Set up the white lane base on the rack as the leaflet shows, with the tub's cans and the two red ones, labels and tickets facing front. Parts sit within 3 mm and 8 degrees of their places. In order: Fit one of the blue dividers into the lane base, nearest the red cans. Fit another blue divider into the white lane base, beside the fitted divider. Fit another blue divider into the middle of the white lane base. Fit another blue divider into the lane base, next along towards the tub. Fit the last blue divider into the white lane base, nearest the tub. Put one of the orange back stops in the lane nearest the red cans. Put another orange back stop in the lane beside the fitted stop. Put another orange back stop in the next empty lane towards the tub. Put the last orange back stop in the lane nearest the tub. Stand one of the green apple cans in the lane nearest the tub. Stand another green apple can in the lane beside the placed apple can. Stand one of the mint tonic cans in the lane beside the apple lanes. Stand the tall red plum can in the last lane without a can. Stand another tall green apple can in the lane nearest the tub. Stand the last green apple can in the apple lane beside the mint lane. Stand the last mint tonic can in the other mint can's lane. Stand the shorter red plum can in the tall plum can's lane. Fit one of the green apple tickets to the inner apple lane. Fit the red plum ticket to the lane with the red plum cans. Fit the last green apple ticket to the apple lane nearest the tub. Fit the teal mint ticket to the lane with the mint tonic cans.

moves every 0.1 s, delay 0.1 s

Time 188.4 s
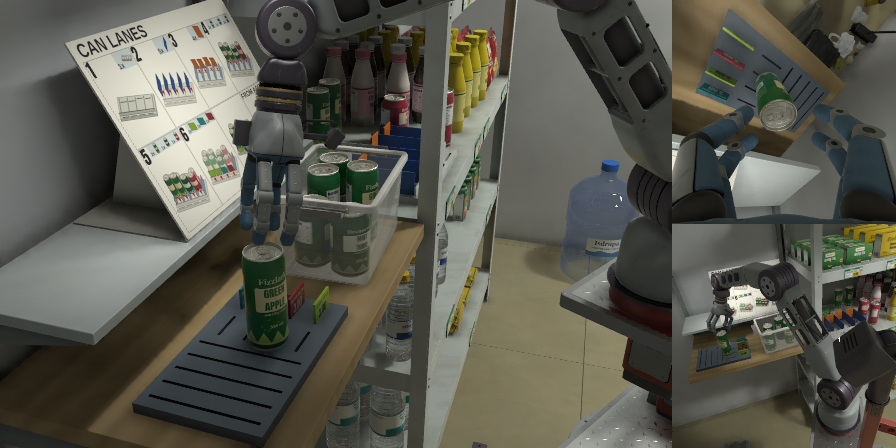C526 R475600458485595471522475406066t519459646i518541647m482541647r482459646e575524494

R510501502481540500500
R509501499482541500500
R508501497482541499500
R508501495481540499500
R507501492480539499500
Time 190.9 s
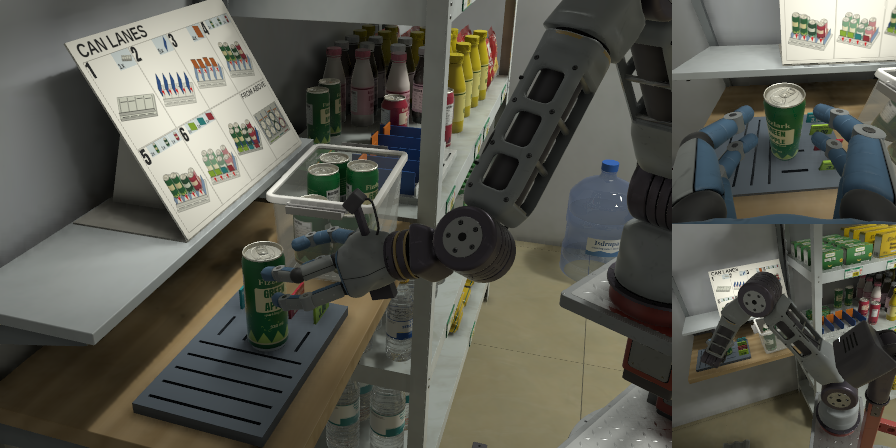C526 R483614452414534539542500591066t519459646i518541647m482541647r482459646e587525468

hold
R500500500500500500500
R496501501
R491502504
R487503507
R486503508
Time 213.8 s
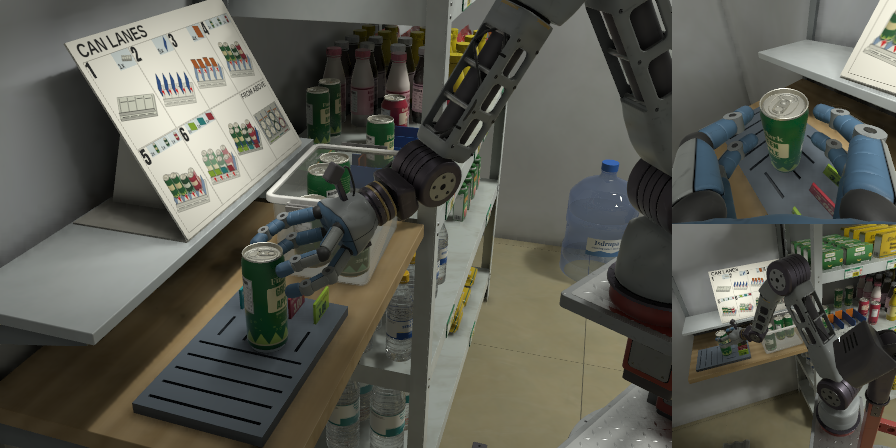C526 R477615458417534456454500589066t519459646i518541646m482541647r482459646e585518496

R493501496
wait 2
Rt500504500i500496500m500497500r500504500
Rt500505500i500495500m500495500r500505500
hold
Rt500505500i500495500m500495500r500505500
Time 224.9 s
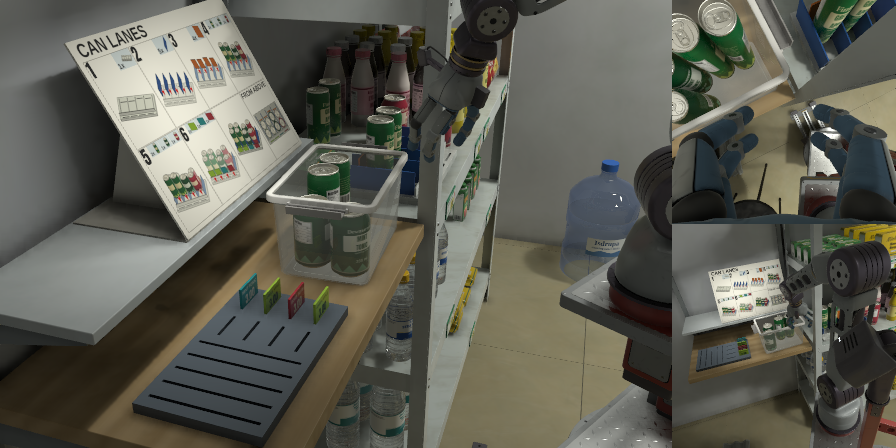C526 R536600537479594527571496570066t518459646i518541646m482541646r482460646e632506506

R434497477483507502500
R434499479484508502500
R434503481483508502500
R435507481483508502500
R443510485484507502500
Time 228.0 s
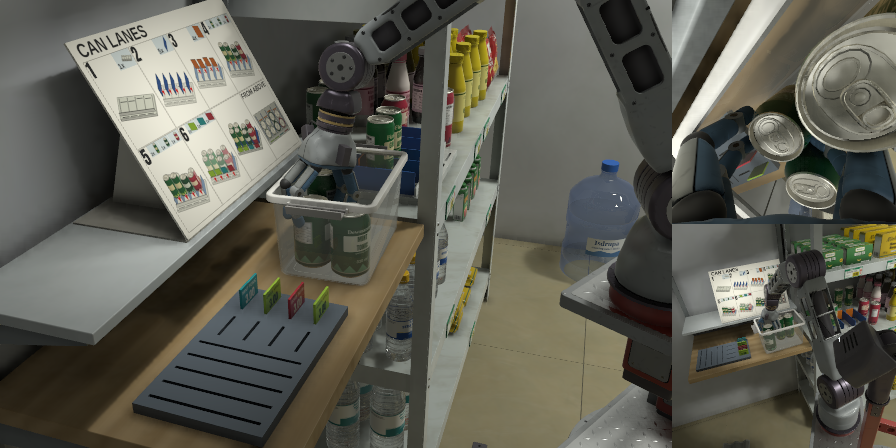C526 R489626520477597487583526549061t518461646i518539646m482538646r482463646e584519514

Rt500499500i500495500m500495500r500505500
Ri500500501m500495500r500505500
Ri500501500m500495500
Rm500495500r500499500
Rm500495500
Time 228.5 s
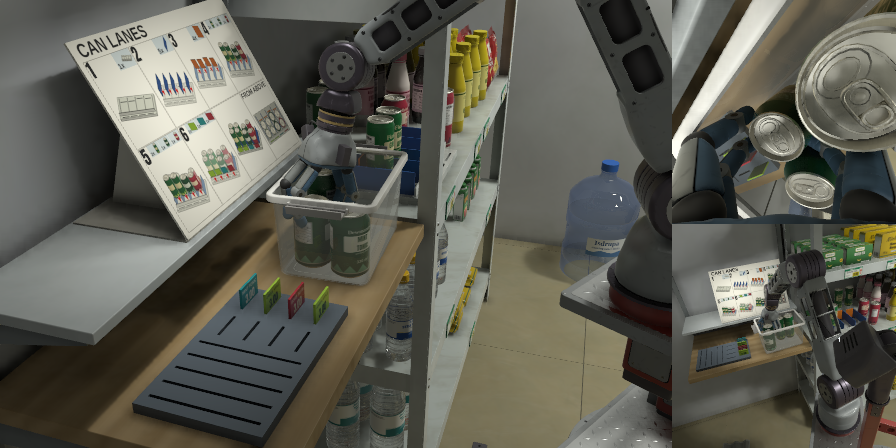C526 R489626520477597487583526549062t518460647i518539647m482533647r482466646e584519514

Rt500505500i500492499m500493499r500507499
Rt500515498i500478496m500480495r500522495
Rt500524494i500466490m500468488r500534489
R500499500t500525493i500464489m500465486r500535487
R500492500r500533488
R500482500t500523494
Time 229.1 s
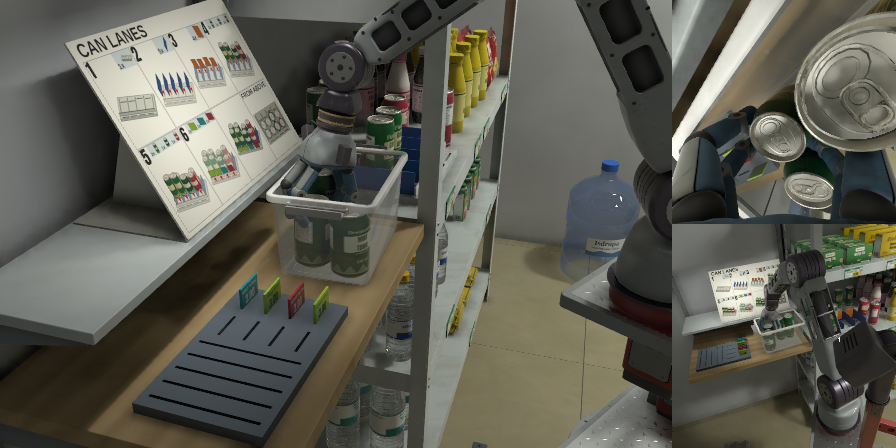C526 R489626520478597488583526549056t519464646i518536646m482530646r482470646e584519514

R500467500
R500456500
R500450500
R500448500
R500449500
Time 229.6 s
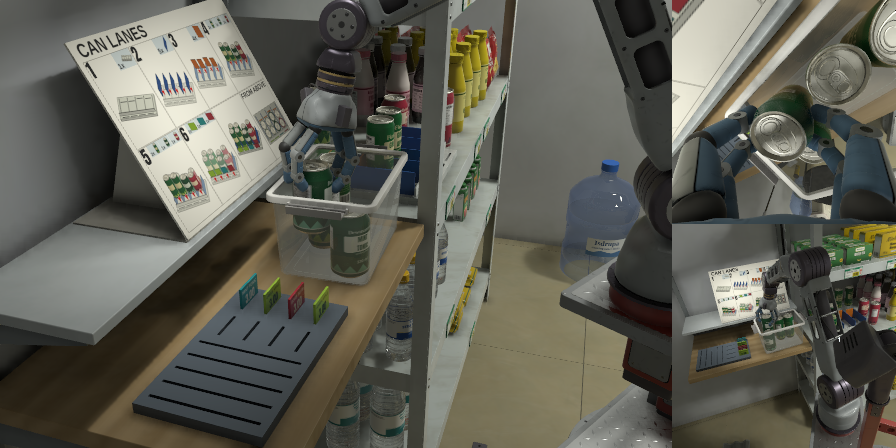C526 R489607520477597488583526549056t519465646i518536646m482530646r482470646e590516513

R500450500
R500457500
R500466500
R500481500
hold
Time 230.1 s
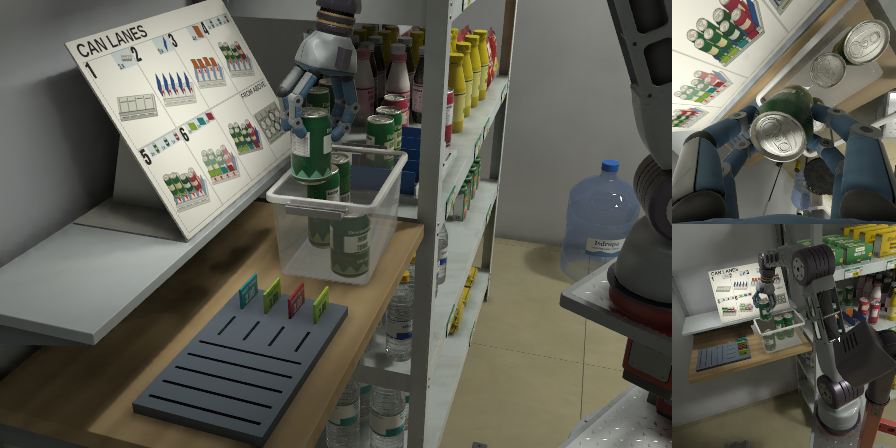C526 R489586520477597488583526549056t519465646i518536646m482530646r482470646e595513512

hold
hold
R497498494501488500500
R494496488502475501500
R491497481503463501500
R491497479503457502500
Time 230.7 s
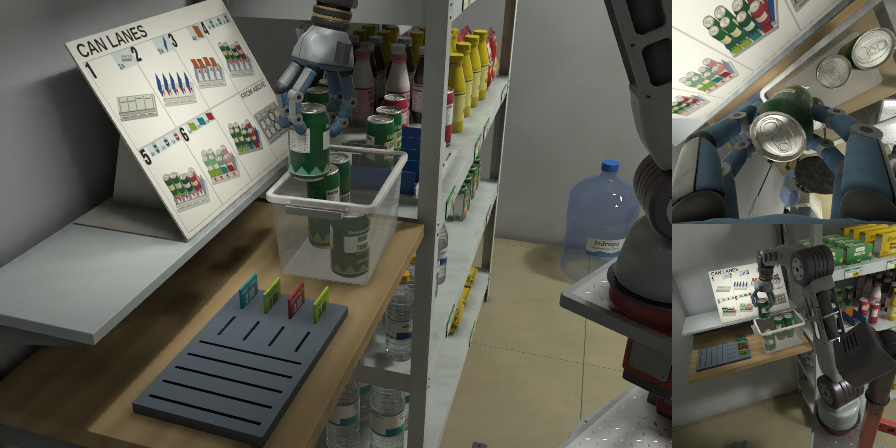C526 R488585517480597485570525567056t519465646i518536646m482530646r482470646e592515512

R490498476503453502500
R490498476503452502500
R490499475504452502500
R490499476504452502500
R491499476504452503500
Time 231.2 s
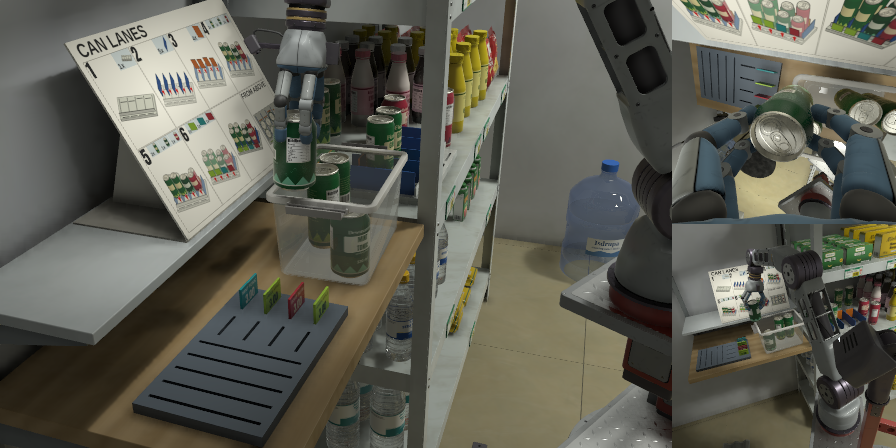C526 R483585504493598480498520598056t519465646i518536646m482530646r482470646e580521509

R491500476504452503500
R493502476504452503500
R493505477504452502500
R495507478505452502500
R496510478504452502500
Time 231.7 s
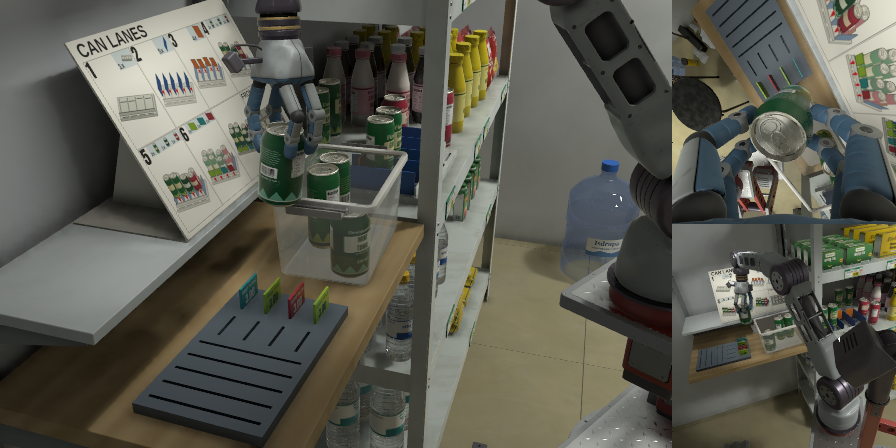C526 R479586494503599486431512571056t519465646i518536646m482530646r482470646e572526505

R498513478504453501500
R498515479504453500500
R498516479504452500500
R498516480504452499500
R499517480505453499500i501464488m501466487r501532489
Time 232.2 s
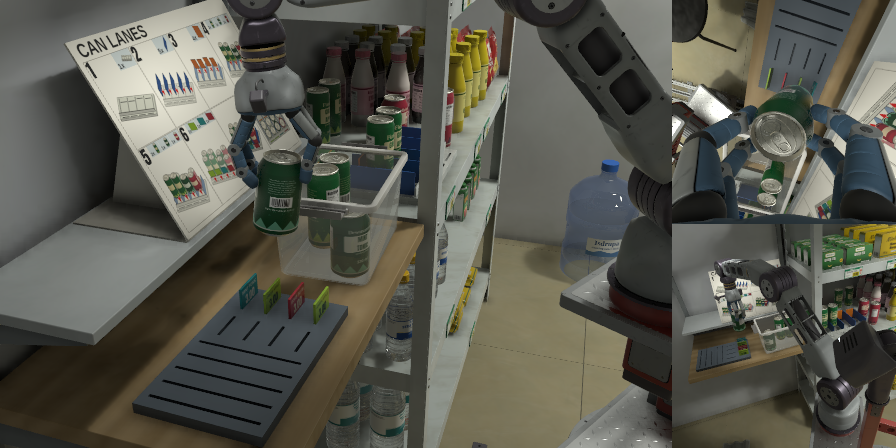C526 R478593483509600500401509489056t519465646i518536646m482530646r482470646e565532495

R499517479505453499500
R498516479504452499500
R497516479504452498500
R497515479505452498500
R498514479505453499500
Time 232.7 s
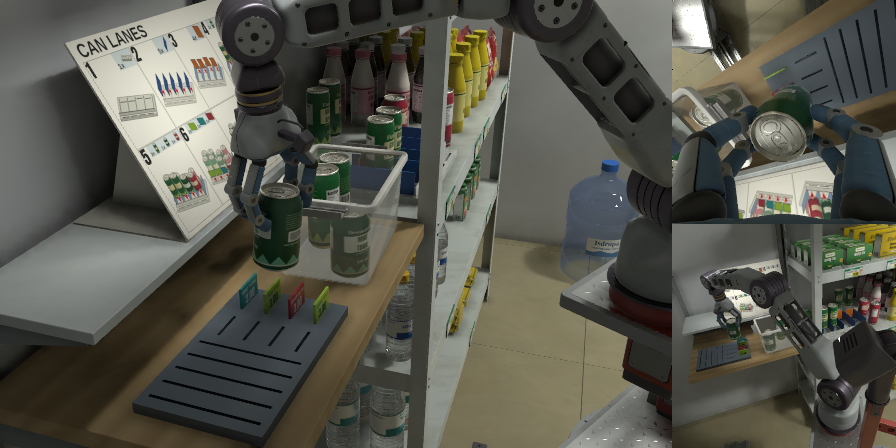C526 R477601474506599514435514425056t519465646i518536646m482530646r482470646e564534488

R497515479504453499500
R497515480503452499500
R496515479503452499500i501464488m501466487r501532489
R497514480504452500500i501464488m501466487r501532489
R497516480504452500500i501464488m501466487r501532489
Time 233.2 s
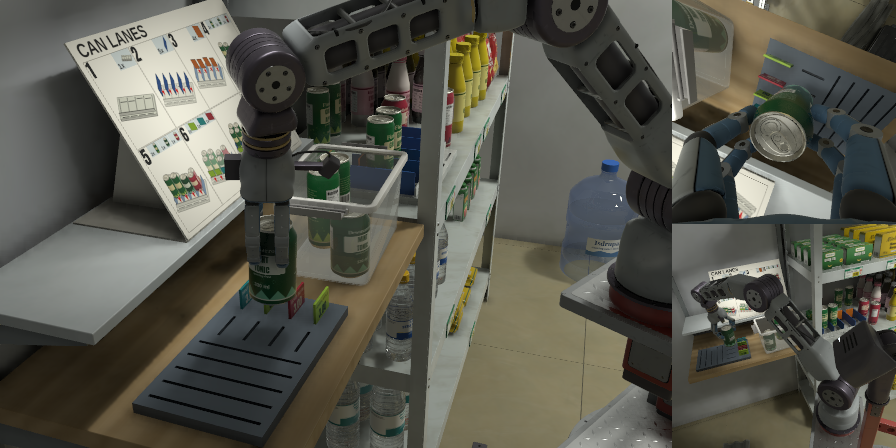C526 R474609464493597521511522403056t519465646i518536646m482530646r482470646e567534481

R498517484503454499500i501464488m501466487r501532489
R498520488503462499500i501464488m501466487r501532489
R498520493502471500500i501464488m501466487r501532489
R500517497501484500500i501464488m501466487r501532489
R500512500i502464488m501466487r502532489
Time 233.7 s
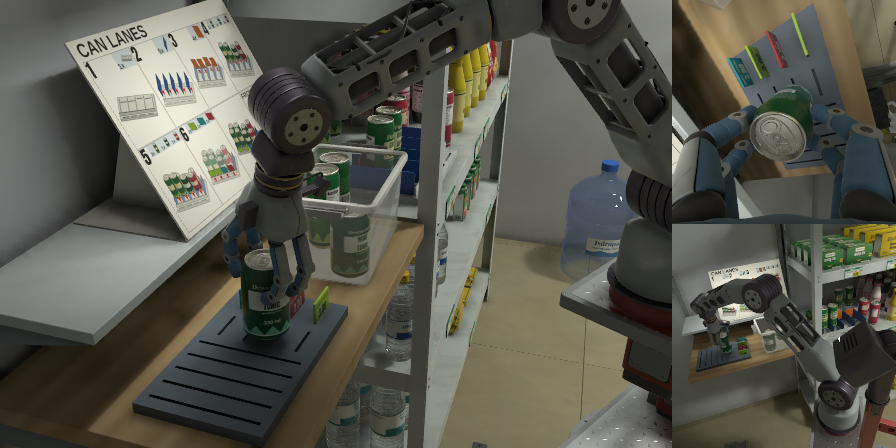C526 R472620456479596517574527438056t519465646i518536646m482530646r482470646e569533479

R500507500i502464488m502466487r502532489
R500502500500500500500i502464488m502466487r502532489
Ri502464488m502466487r502532489
Ri502464488m502466487r502532489
Ri502464488m502466487r502532489
R500501500t499512498i501481496m501482495r501517496
Rt500501500i500499500m500499500r500501500
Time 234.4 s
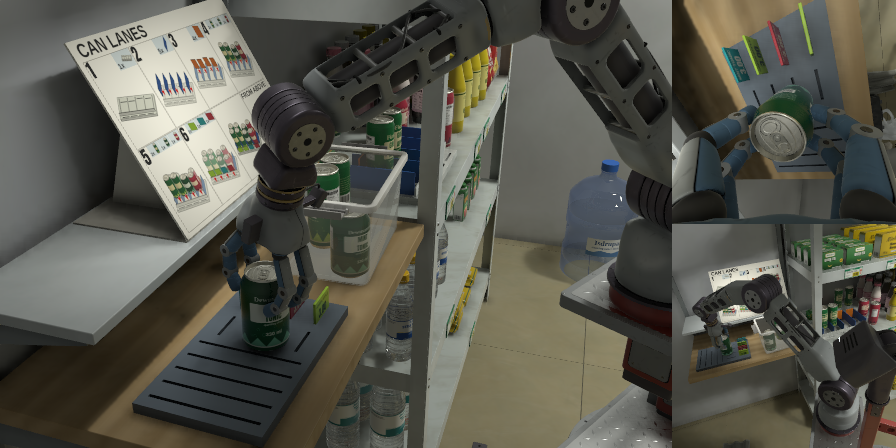C526 R472623456479596516575527439056t519465646i518536646m482530646r482470646e569533479

Rt500499500i500501500m500501500r500499500
hold
Rt500500499i500501500m500501500
Rr500501500
Rt500496500i500505500m500505500r500496500
Rt500492501i500509500m500513500r500488500
Rt500491501i500507500m500513500r500487500
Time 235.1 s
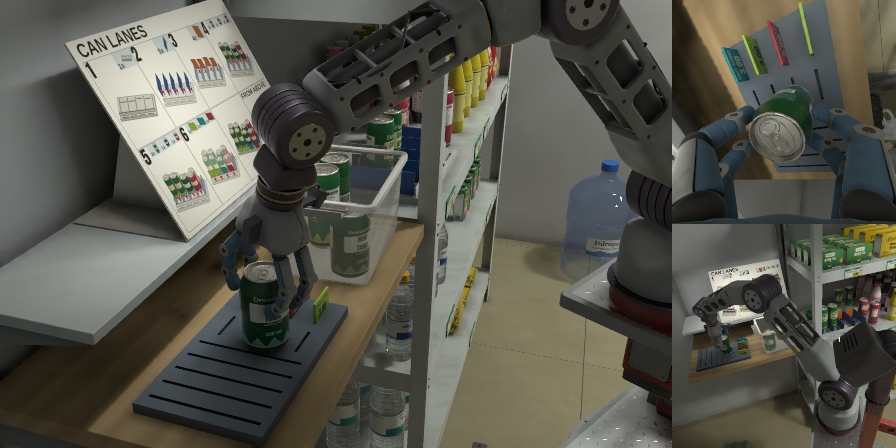C526 R472623456479596516575527439065t519460646i518540646m482535646r482465646e568533479

Rt499495500i500503500m500508500r500489500
Rt499501500i500499500m500502500r500497500
Rr500501500
R500493500
R500481500
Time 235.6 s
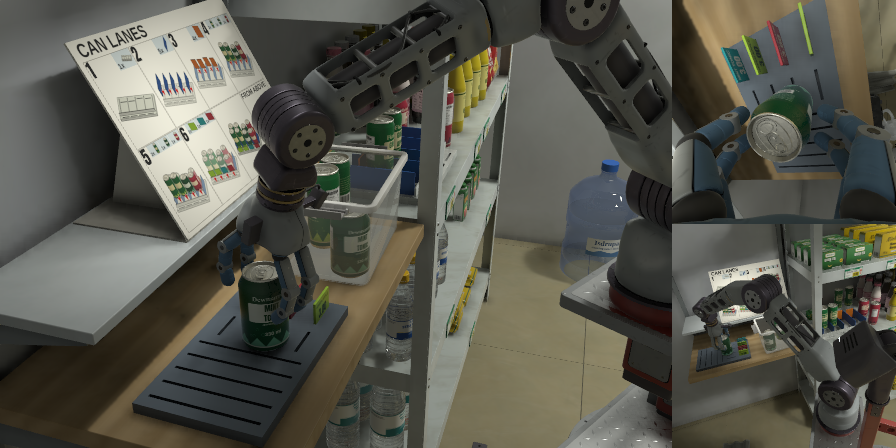C526 R472623456479596516575527439074t518455646i518545646m482544646r482454646e569533479

R501472501496506501500t500499500i500501500m500501500r500499500
R502472501490516502500
R505478503483527504500
R507485505478534504500
R510490507475538505500
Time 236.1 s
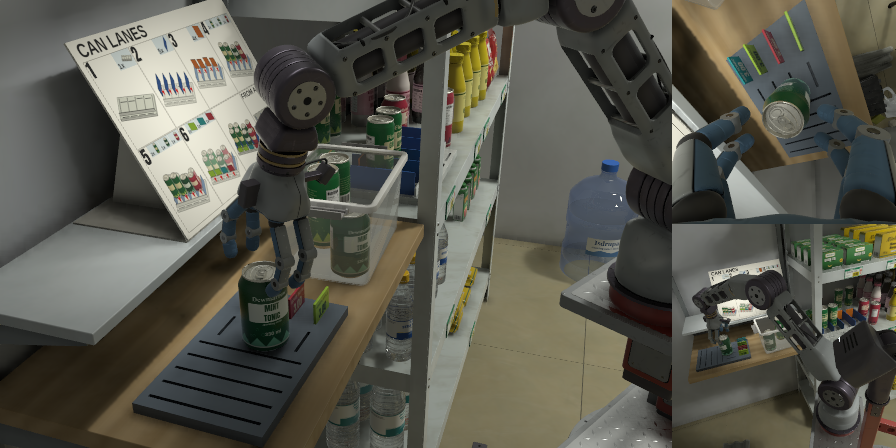C526 R473612456478597509561520423074t518455646i518545646m482545647r482455646e573529483

R510495507475540504500
R511497505475540504500
R511499503475540504500
R511499500475540504500
R510500498475540503500
